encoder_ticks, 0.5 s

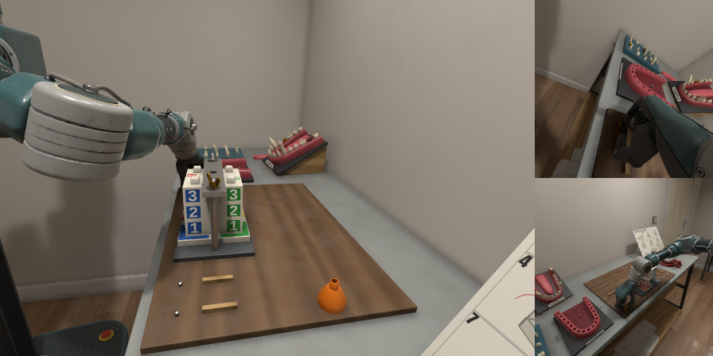R joints 72 49 -91 119 68 -47 8, 436 -17 843, -1 -1 -100, 42 91 -1, 11, tips 17 28 107, 17 65 108, 6 43 74, -10 40 66, -21 39 60. Torso joints 658. Camera 378 -785 1151, 34 88 -34, 94 -35 5
2866,2608,1013,3406,2818,1514,2139,11,17,28,107,17,65,108,6,43,74,-10,40,66,-21,39,60,658

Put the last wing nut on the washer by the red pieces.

2846,2603,1006,3393,2798,1530,2136,8,17,27,107,19,57,108,6,43,74,-10,41,65,-21,39,60,658
